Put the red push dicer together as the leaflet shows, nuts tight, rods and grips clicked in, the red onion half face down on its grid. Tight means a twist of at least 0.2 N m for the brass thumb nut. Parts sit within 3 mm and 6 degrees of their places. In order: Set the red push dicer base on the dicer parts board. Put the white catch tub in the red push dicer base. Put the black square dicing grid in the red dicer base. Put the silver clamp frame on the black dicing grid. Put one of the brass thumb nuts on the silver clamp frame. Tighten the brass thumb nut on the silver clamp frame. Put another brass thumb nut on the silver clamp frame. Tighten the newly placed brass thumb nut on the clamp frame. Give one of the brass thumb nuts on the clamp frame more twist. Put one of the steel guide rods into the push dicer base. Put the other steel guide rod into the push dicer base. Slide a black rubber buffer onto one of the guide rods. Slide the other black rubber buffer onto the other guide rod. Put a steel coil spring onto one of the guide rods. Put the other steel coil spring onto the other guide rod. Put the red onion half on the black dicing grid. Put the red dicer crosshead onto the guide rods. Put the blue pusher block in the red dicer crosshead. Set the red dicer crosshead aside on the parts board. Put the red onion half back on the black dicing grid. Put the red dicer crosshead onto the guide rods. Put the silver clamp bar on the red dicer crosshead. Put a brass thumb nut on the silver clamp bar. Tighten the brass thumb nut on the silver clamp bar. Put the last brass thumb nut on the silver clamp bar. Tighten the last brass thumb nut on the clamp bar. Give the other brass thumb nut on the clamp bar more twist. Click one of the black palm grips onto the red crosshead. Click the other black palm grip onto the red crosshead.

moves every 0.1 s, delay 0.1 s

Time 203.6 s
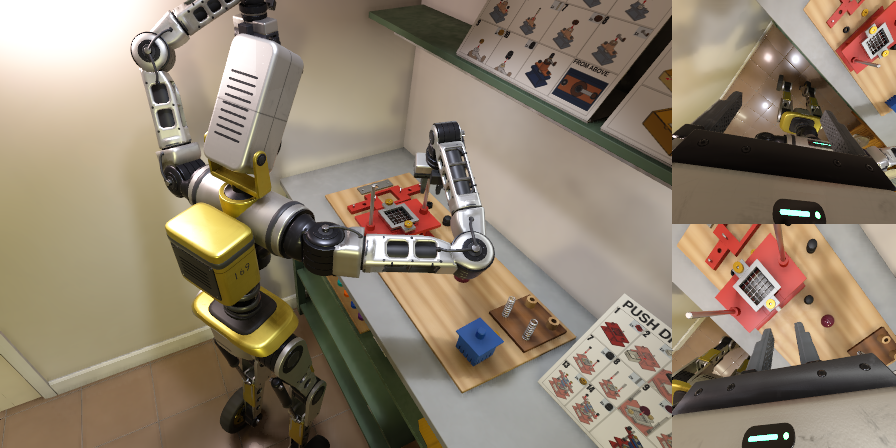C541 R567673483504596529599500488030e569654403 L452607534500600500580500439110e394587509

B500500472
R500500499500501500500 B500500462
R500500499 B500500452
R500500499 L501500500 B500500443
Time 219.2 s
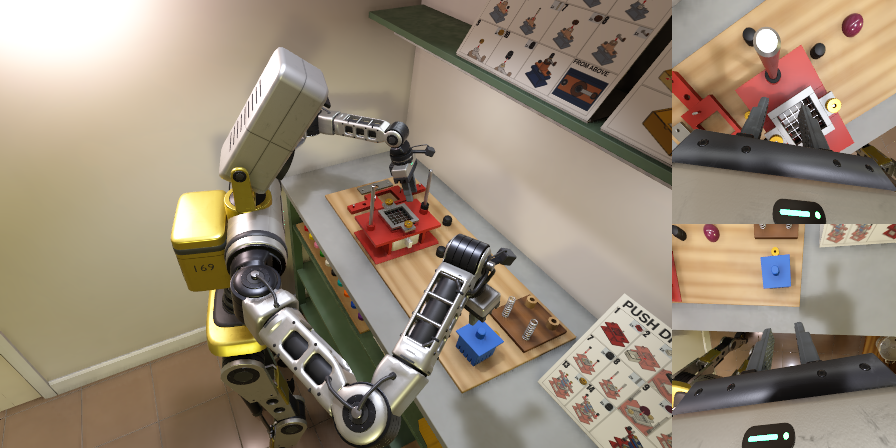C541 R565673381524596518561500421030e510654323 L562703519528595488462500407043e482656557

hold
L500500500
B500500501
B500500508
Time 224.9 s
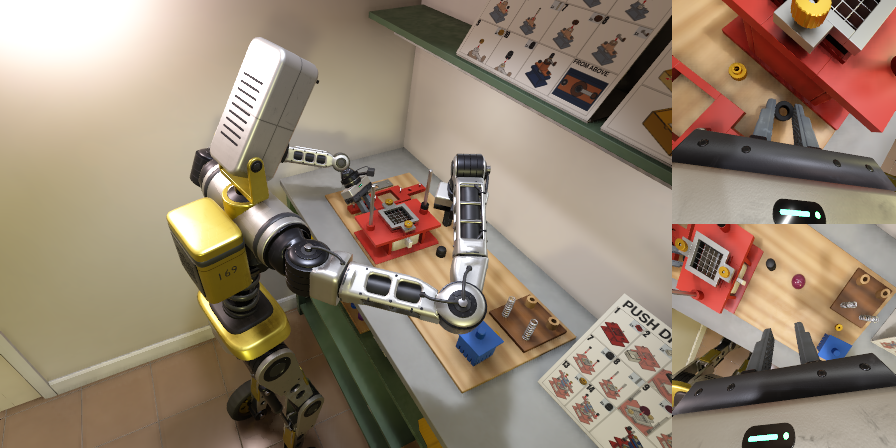C541 R575673448512596527592500461030e556654371 L535731533551577461440500420024e435676555

L500443500
L500441495
L499441489
L497446478e501474504
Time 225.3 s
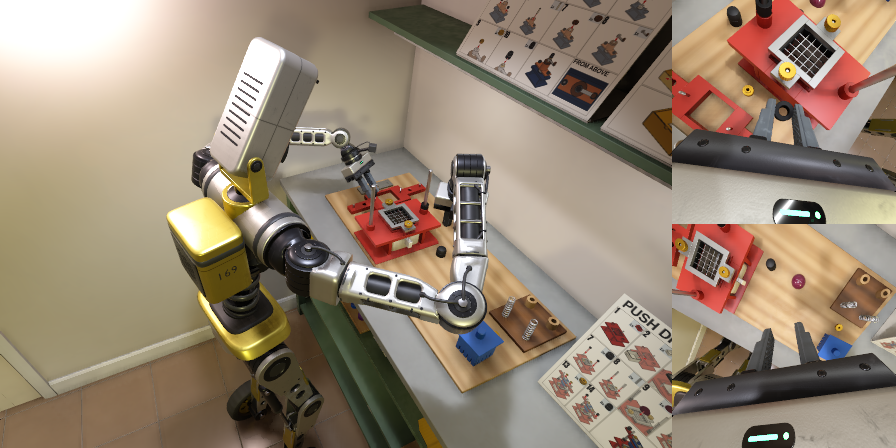C541 R575673448512596527592500461030e556654371 L535706532551577462440500420024e435666557

L496452466
L495458459
L495461456
L495465458
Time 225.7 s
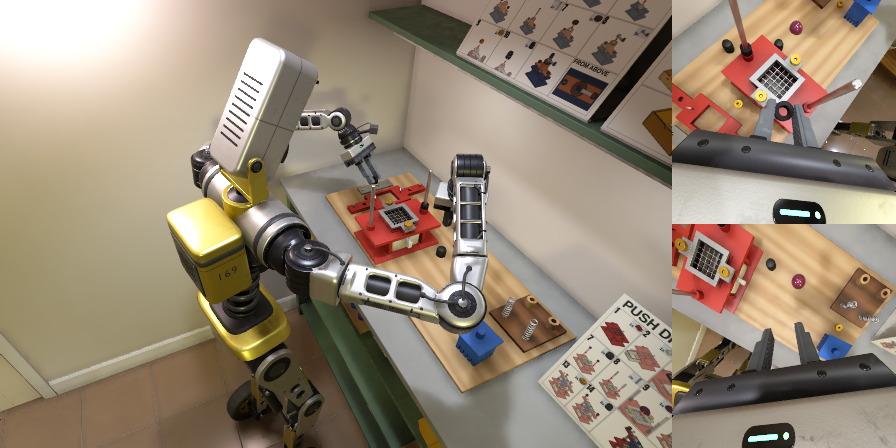C541 R575673448512596527592500461030e556654371 L533686517551577462440500420024e437657558

L496471464
L497482472
L498495480
L498502488
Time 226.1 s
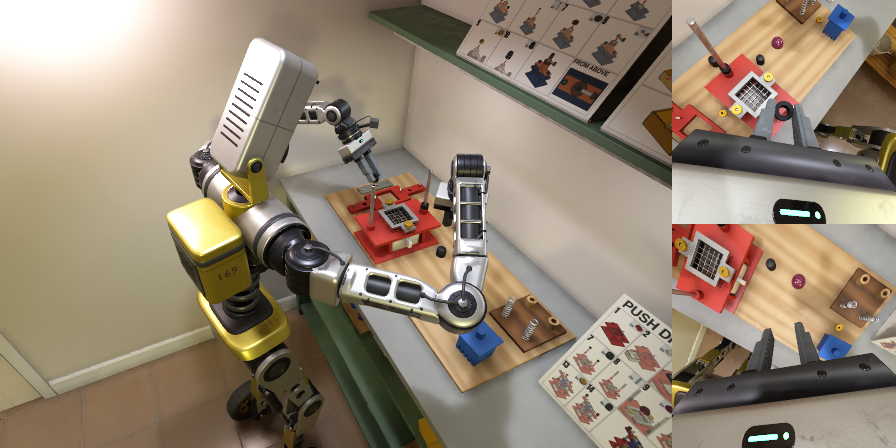C541 R575673448512596527592500461030e556654371 L531676502551577462440500420024e442652556

hold
hold
hold
L501503501
L501505501
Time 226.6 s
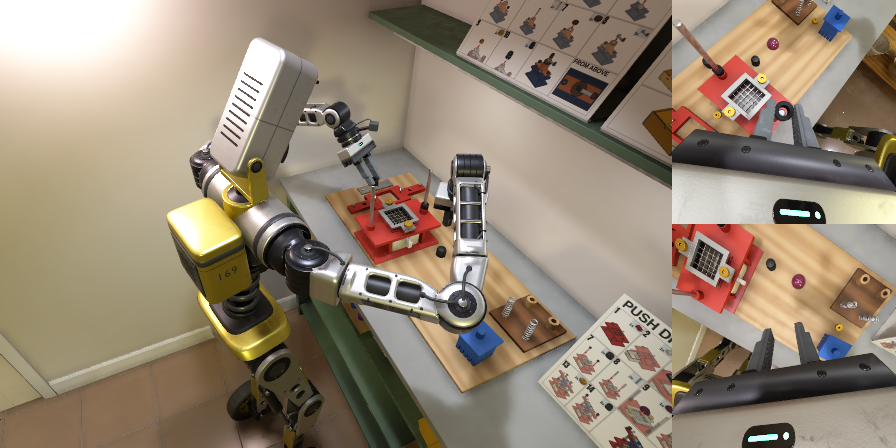C541 R575673448512596527592500461030e556654371 L531677500551577461439500420024e442653556

L500507500
L499507500
L500508500
L500508500
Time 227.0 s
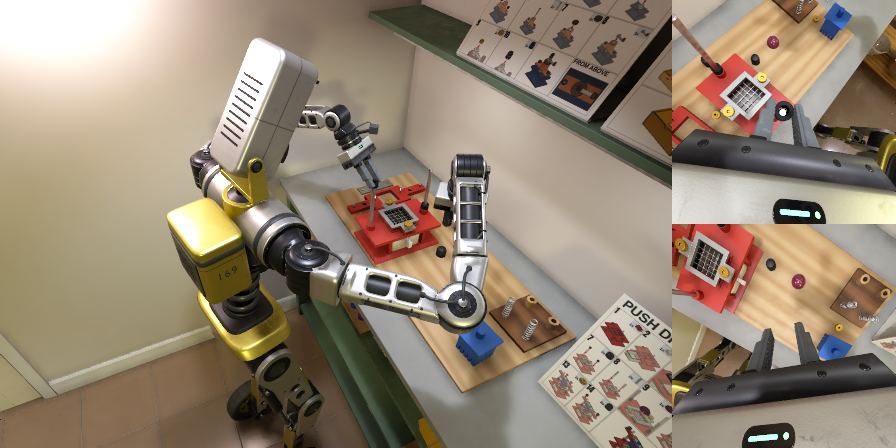C541 R575673448512596527592500461030e556654371 L531679501551577461440500420024e442654556

L500505500
hold
L500500500
hold
L500502500
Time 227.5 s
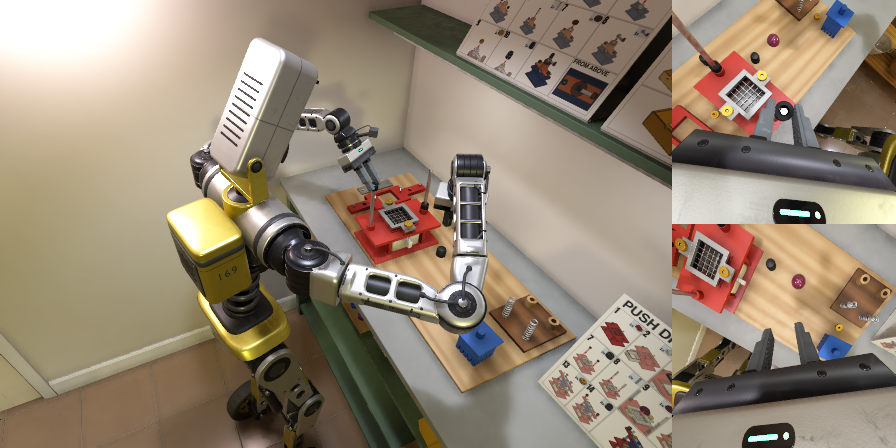C541 R575673448512596527592500461030e556654371 L531681501551577461440500420024e442655556

L500509500
L500518500e497504501
L500528500
L500536500
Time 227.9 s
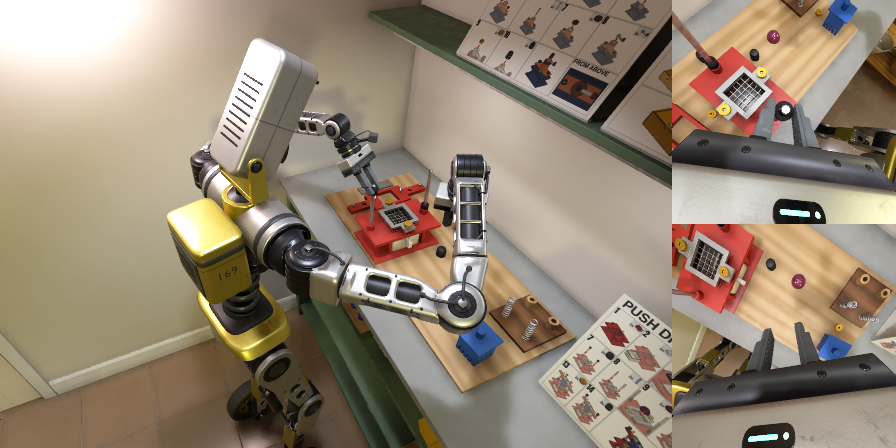C541 R575673448512596527592500461030e556654371 L531689501551577461440500420024e441657557

L500540500
L500540500
L499538500
L500534500
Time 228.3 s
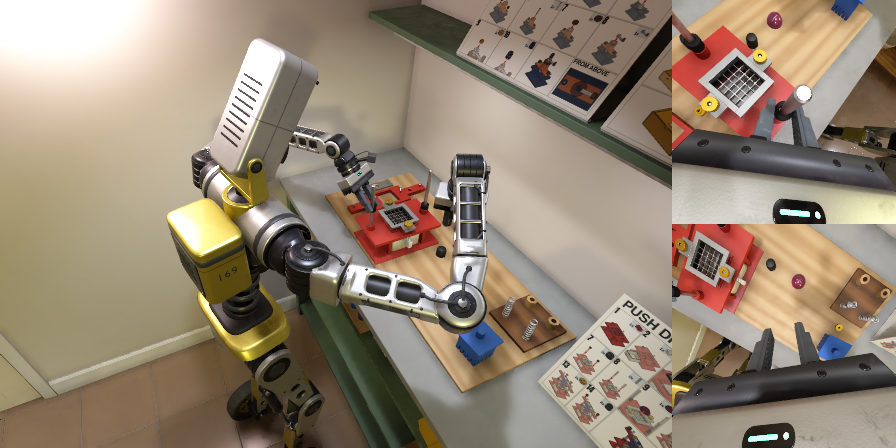C541 R575673448512596527592500461030e556654371 L531706500551577461439500420024e439666556

L500527500
L500519500
L500513500
L500508500
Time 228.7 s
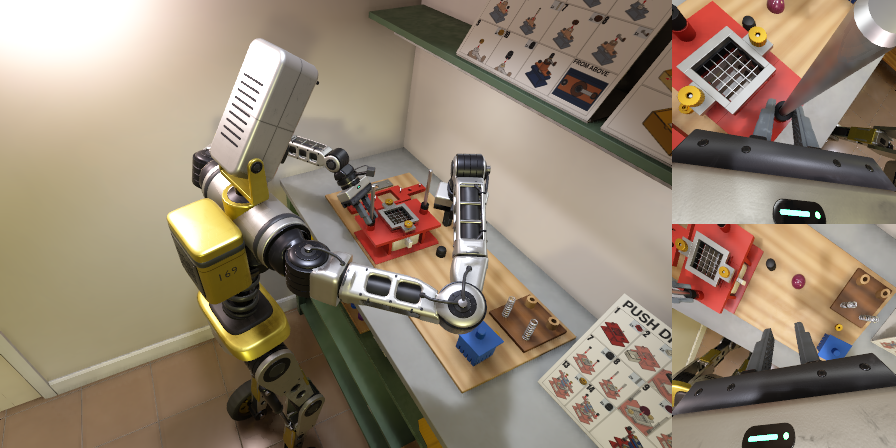C541 R575673448512596527592500461030e556654371 L531715501551577461439500420024e439670555

hold
L500501500
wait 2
L500501500500500500518
hold
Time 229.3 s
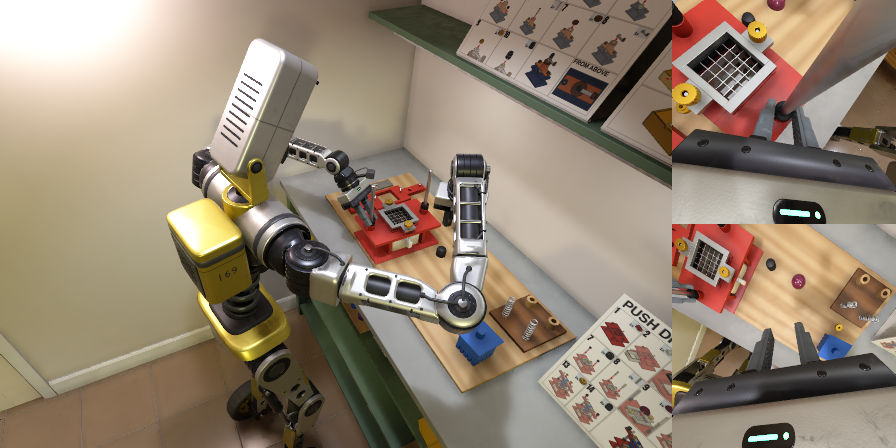C541 R575673448512596527592500461030e556654371 L531716501551577461440500420032e439671555

hold
L500499500
hold
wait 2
R511508496501508500510 L497493506500499501500
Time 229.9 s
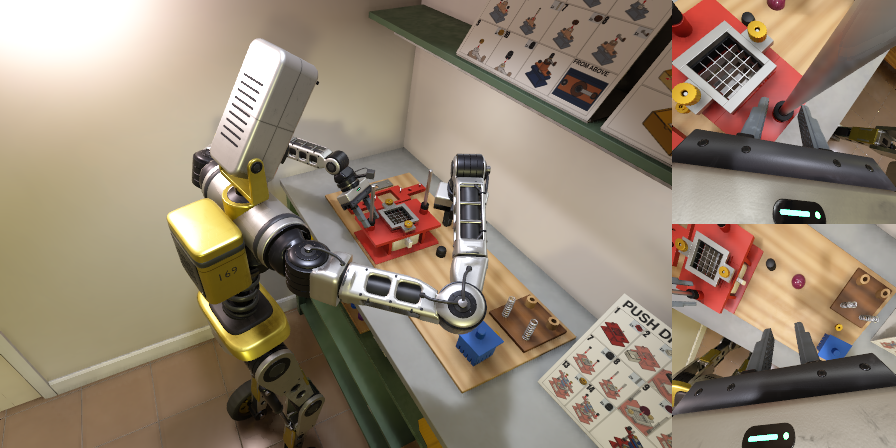C541 R575673448512596527592500461030e556654371 L531716501551577461439500420042e439671555

R522516492501517499500 L494487515501498502500e492488504
R530523488501526499500 L489488529503494505500e484483507
R533525487502533498500 L484492542505489508500
R533526487502536498500 L478494553508483513500
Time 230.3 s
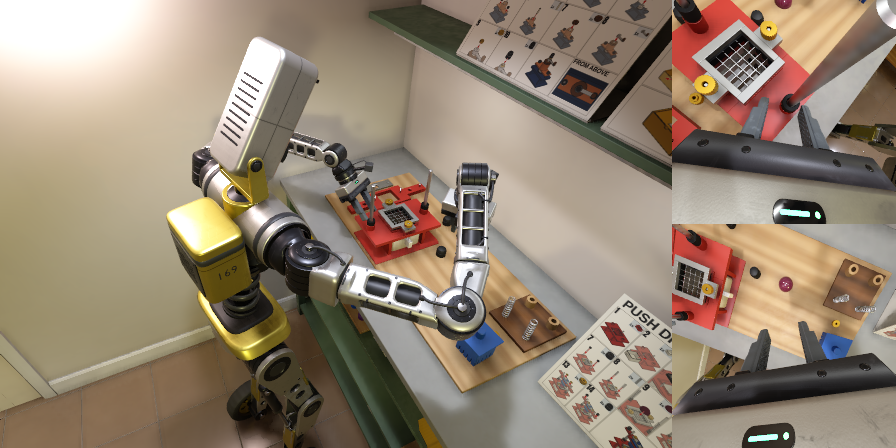C541 R585680444520595524577500436040e554656367 L527712510549580467445499416042e433665558

R532524487502536498500 L476493558509479518500
R531523486502537497500 L474493560508476521500
R529522487501537497500 L473492561507474522500e497479502
R528523487500536497500 L472492560505475522500
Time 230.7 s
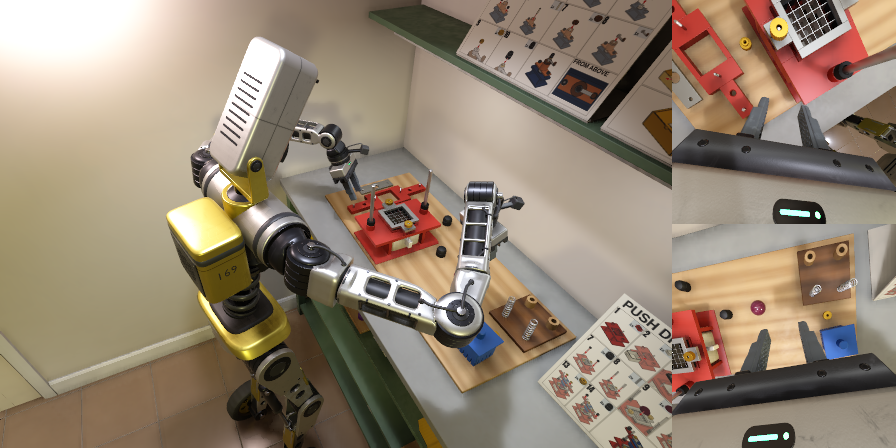C541 R599691438534594511531500405040e555660368 L517709534533594490474499403042e429657559

R528523487500536497500e504505512 L473491557503477522500
R528525486500537497500 L475492551501481519500
R527527486500536497500 L479492544500485514500
R526531487499534497500 L485495534500490509500
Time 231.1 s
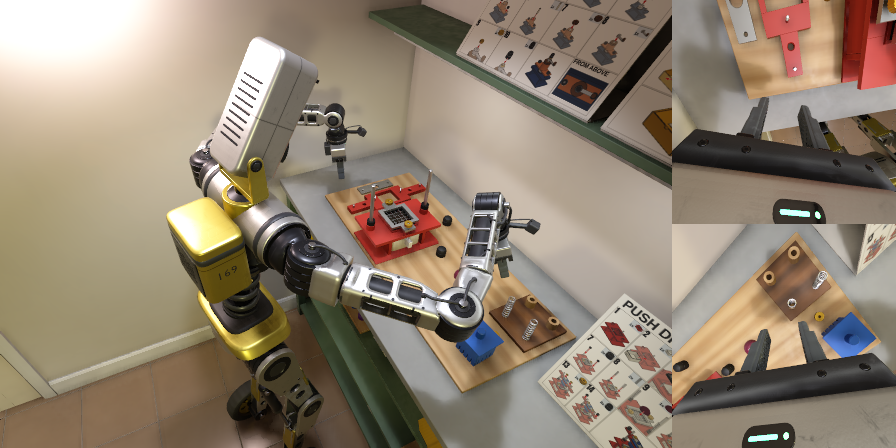C541 R611701432538592491477500403040e557663376 L505705558506600500506499400042e430652559

R524532488499531497500 L490496523500495504500
R516529491499522498500 L495498512
R508523495500511499500
R503512499500504499500
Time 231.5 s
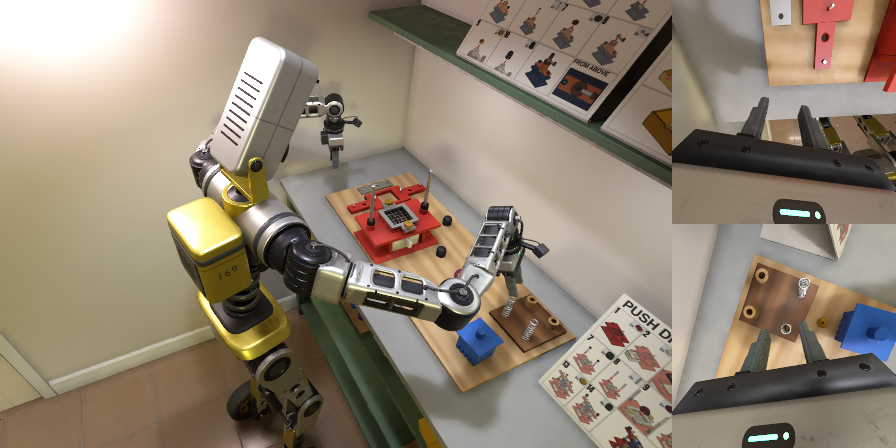C541 R620714428534591475442500419040e558668384 L502703566500600499513499401042e430652559

R501504500
hold
hold
hold
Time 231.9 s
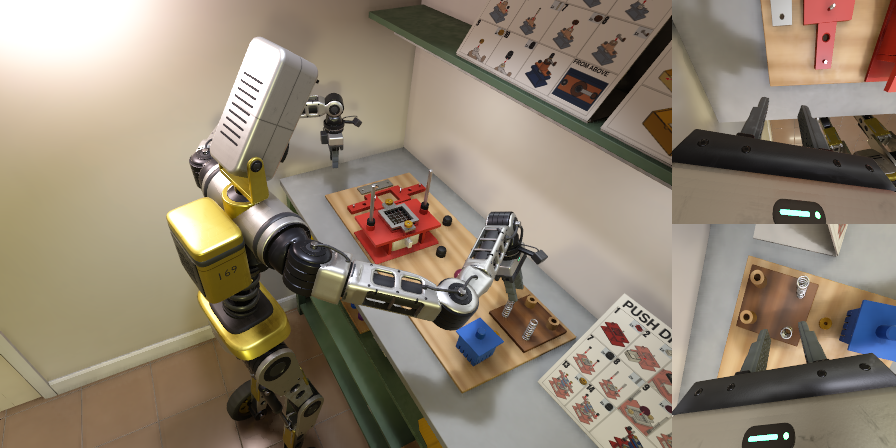C541 R620716428534591475440500420040e558668384 L502703566500600500513500401042e430652559

hold
R500506500
R500512500
R500515500
R500515500
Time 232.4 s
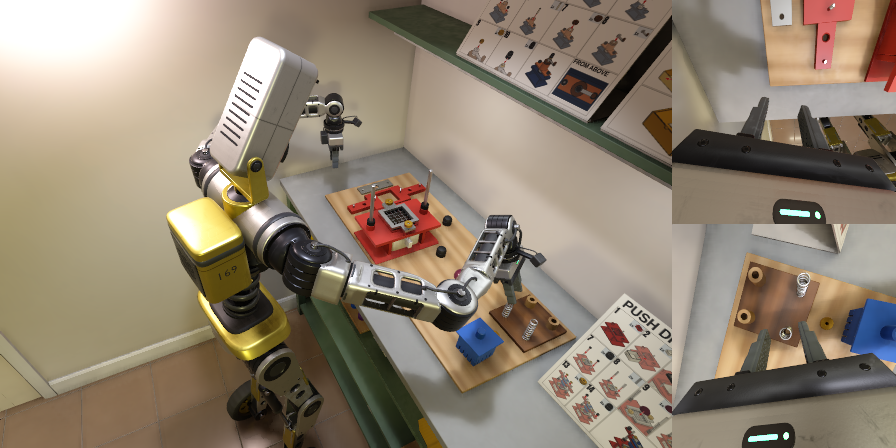C541 R620720428534591475440500420040e558670384 L502703566500600500513500401042e430652559

R500515500
R500512500
R500509500
R499506500
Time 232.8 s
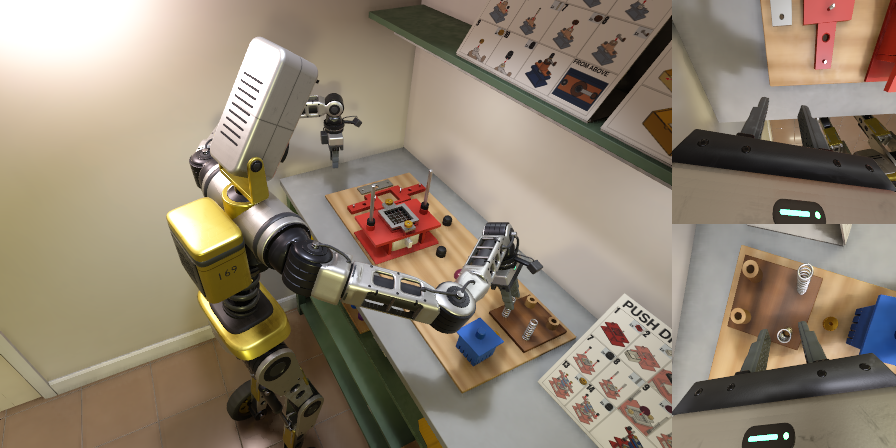C541 R620725428534591475440500420040e557672384 L502703566500600500513500401042e430652559

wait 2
R500500500
hold
R500500500500500501460
hold
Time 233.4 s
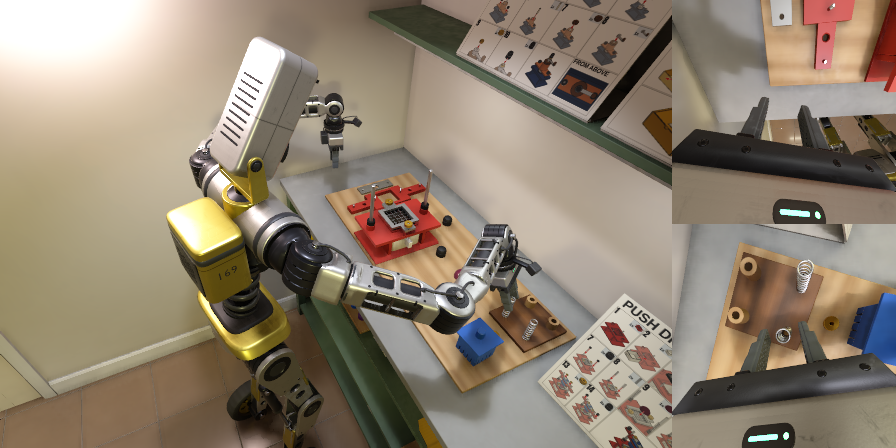C541 R620726428534591475440500420039e557672384 L502703566500600500513500401042e430652559

hold
hold
R500498500
R501487500e501492498
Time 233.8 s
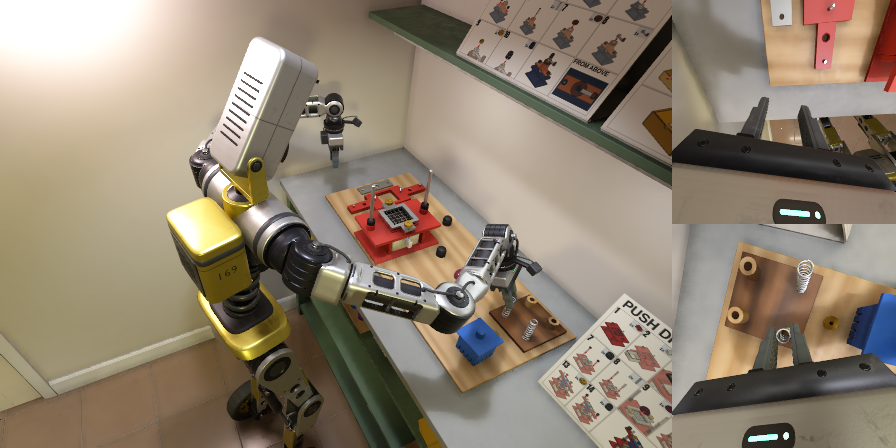C541 R620726428533591475440500420019e557672385 L502703566500600500513500401042e430652559

R500475501e502487497
R495470504
R488472509500498500500
R478474518500492500500
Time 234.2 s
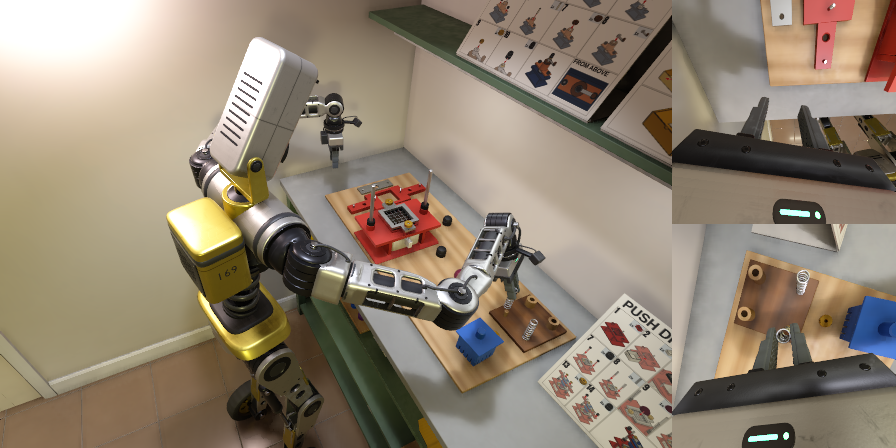C541 R618715430534591476441500419019e558667384 L502703566500600500513500401042e430652559

R468476526500486500500
R461476533500480500500
R458475536500476500500
R457474538500473500500e502491504
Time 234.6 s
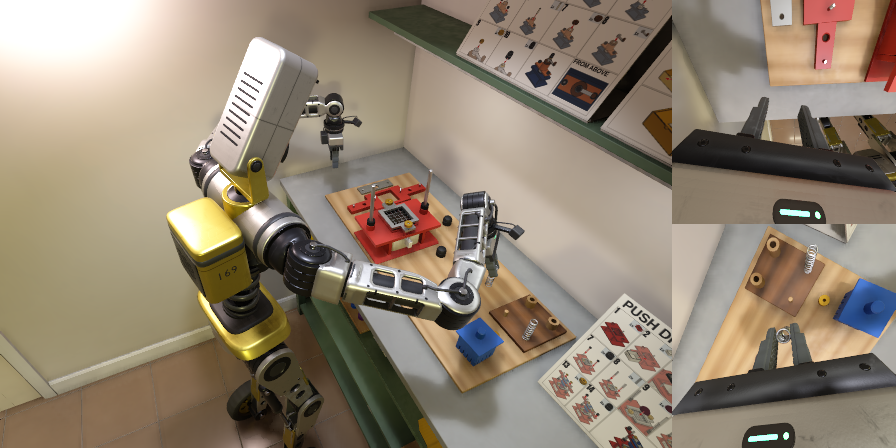C541 R602704443540591486466501406019e558665383 L502703566500600500513500401042e430652559

R456474538500471501500e503489509
R455474538499470501500
R455474539500469500500
R455474539500467500500
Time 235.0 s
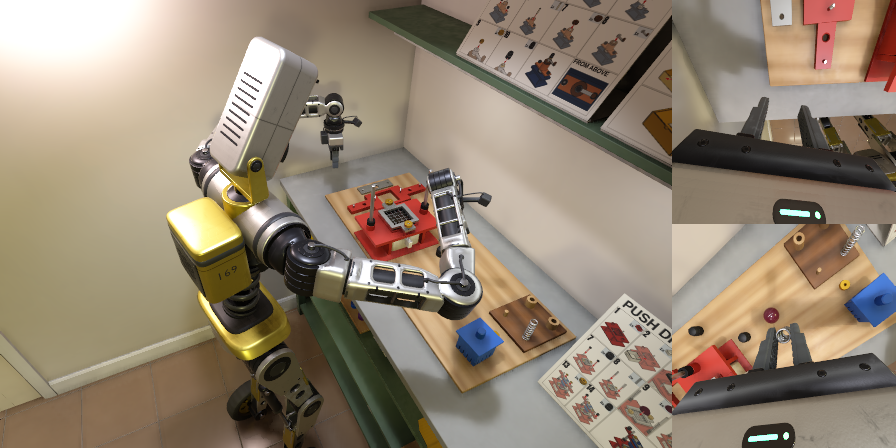C541 R583692459543590504510500400019e560662387 L502703566500600500513500401042e430652559

R455474539500467501500
R454474539500468501500e502489525
R454474538500468500500e502487526
R454473537501469500500e500486529 Le501500500
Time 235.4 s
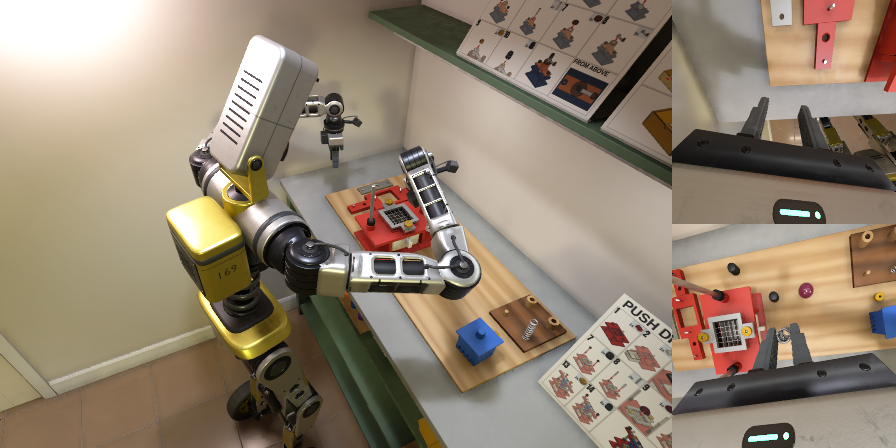C541 R563681476535591523556500417019e561657398 L502703566500600500513500401042e430652559

R453474537500470500500
R453473537500472500500 L500498500500500500500
R454476536500475500500
R459478533501479501500
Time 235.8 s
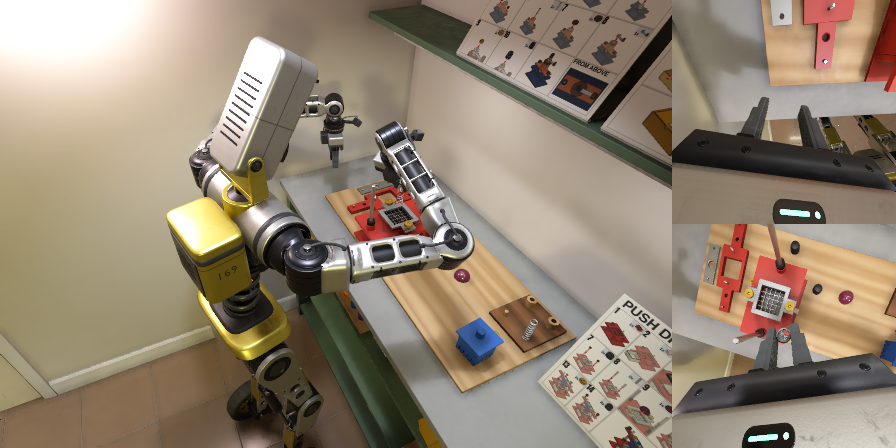C541 R543670492523591536585499447018e559651414 L502703566500600500513500401042e430651559

R464482528501484501500
R473488521500490500500
R482494514500495500500
R491498507
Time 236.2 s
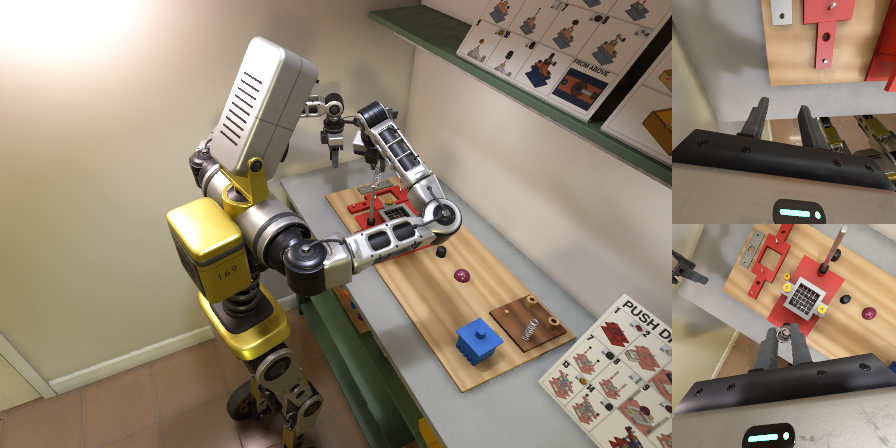C541 R530664501516591539593500462018e555647425 L501703566500600500513500401042e430651559

hold
R500500500
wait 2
R500503500
R501506500
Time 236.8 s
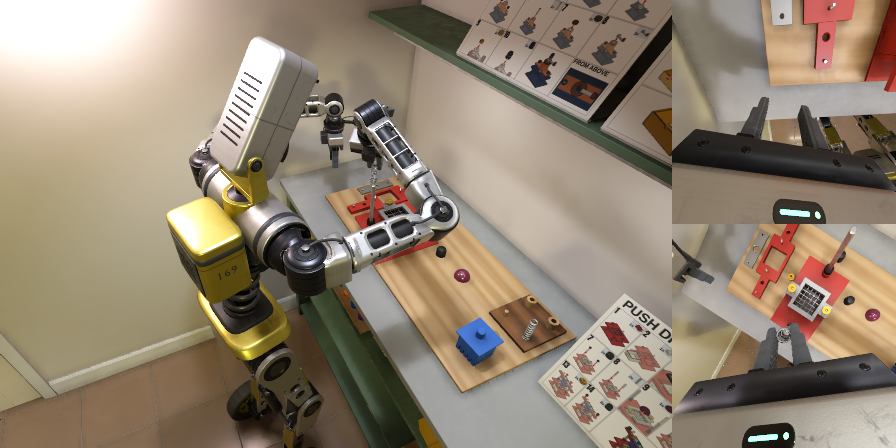C541 R530664502516591539593500462018e555647426 L502703566500600500513500401042e430651559

R501507500
R500507500
R500508500
R500509500
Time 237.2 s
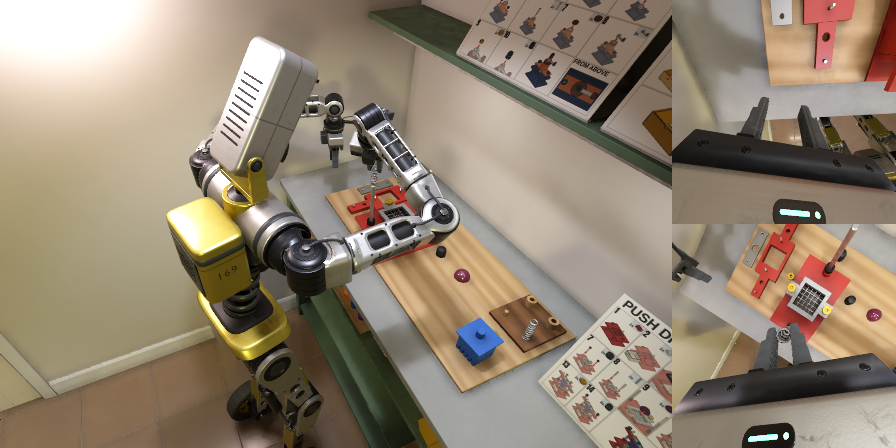C541 R530667502516590540593500462018e555649425 L502703566500600500513500401042e430651559

R500506500
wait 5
R500499499
hold
hold
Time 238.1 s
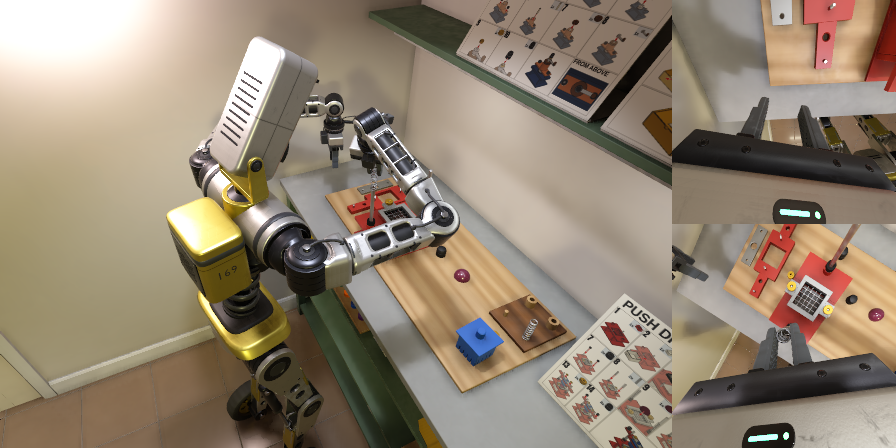C541 R530669502516590540593500462018e555650425 L502703566500600500513500401042e430651559

L500500500
hold
R500502500
R500511499
R500522499
R500534500e503516493 Le500499500
